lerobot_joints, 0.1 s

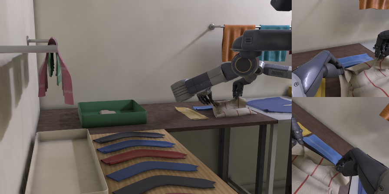R joints 31 70 -80 81 44 -59 46, 628 -77 90, 9 14 -99, 98 15 11, 0, tips 14 40 125, 21 51 126, 4 49 125, -12 47 122, -27 49 109. L joints 49 64 -94 89 38 -29 70, 615 96 75, 24 -56 -79, -97 -8 -24, 0, tips 12 -40 126, 20 -50 125, 3 -50 126, -13 -47 122, -27 -49 109. Torso joints 487. Base. Camera -1135 972 468, 95 -25 -19, -26 -97 0
{"right_j1.pos": 30.8, "right_j2.pos": 69.8, "right_j3.pos": -79.7, "right_j4.pos": 81.2, "right_j5.pos": 44.4, "right_j6.pos": -59.0, "right_j7.pos": 46.2, "right_grip.pos": 0, "right_thumb_x.pos": 14.2, "right_thumb_y.pos": 40.5, "right_thumb_z.pos": 124.9, "right_index_x.pos": 20.9, "right_index_y.pos": 51.3, "right_index_z.pos": 125.8, "right_middle_x.pos": 4.0, "right_middle_y.pos": 49.3, "right_middle_z.pos": 125.2, "right_ring_x.pos": -12.2, "right_ring_y.pos": 46.5, "right_ring_z.pos": 122.0, "right_little_x.pos": -27.2, "right_little_y.pos": 48.8, "right_little_z.pos": 109.0, "left_j1.pos": 49.3, "left_j2.pos": 63.6, "left_j3.pos": -93.5, "left_j4.pos": 88.9, "left_j5.pos": 38.0, "left_j6.pos": -28.6, "left_j7.pos": 69.8, "left_grip.pos": 0, "left_thumb_x.pos": 12.3, "left_thumb_y.pos": -40.3, "left_thumb_z.pos": 125.7, "left_index_x.pos": 20.1, "left_index_y.pos": -50.0, "left_index_z.pos": 125.4, "left_middle_x.pos": 3.4, "left_middle_y.pos": -49.9, "left_middle_z.pos": 125.7, "left_ring_x.pos": -12.8, "left_ring_y.pos": -47.2, "left_ring_z.pos": 121.9, "left_little_x.pos": -27.4, "left_little_y.pos": -49.1, "left_little_z.pos": 108.7, "t1.pos": 486.8, "forward.pos": 0.0, "left.pos": 0.0, "turn_left.pos": 0.0}

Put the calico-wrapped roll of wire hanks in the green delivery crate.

{"right_j1.pos": 30.7, "right_j2.pos": 71.2, "right_j3.pos": -79.5, "right_j4.pos": 82.2, "right_j5.pos": 44.4, "right_j6.pos": -61.1, "right_j7.pos": 49.7, "right_grip.pos": 0, "right_thumb_x.pos": 16.8, "right_thumb_y.pos": 60.6, "right_thumb_z.pos": 116.6, "right_index_x.pos": 19.7, "right_index_y.pos": 38.9, "right_index_z.pos": 120.8, "right_middle_x.pos": 4.6, "right_middle_y.pos": 45.3, "right_middle_z.pos": 122.7, "right_ring_x.pos": -12.2, "right_ring_y.pos": 47.2, "right_ring_z.pos": 122.0, "right_little_x.pos": -27.3, "right_little_y.pos": 48.7, "right_little_z.pos": 109.0, "left_j1.pos": 50.1, "left_j2.pos": 69.8, "left_j3.pos": -97.3, "left_j4.pos": 87.6, "left_j5.pos": 50.8, "left_j6.pos": -23.3, "left_j7.pos": 65.3, "left_grip.pos": 0, "left_thumb_x.pos": 16.5, "left_thumb_y.pos": -62.7, "left_thumb_z.pos": 117.8, "left_index_x.pos": 19.5, "left_index_y.pos": -37.5, "left_index_z.pos": 120.4, "left_middle_x.pos": 4.4, "left_middle_y.pos": -44.5, "left_middle_z.pos": 123.0, "left_ring_x.pos": -12.7, "left_ring_y.pos": -47.4, "left_ring_z.pos": 121.9, "left_little_x.pos": -27.5, "left_little_y.pos": -49.6, "left_little_z.pos": 109.2, "t1.pos": 486.0, "forward.pos": 0.0, "left.pos": -0.3, "turn_left.pos": 0.0}
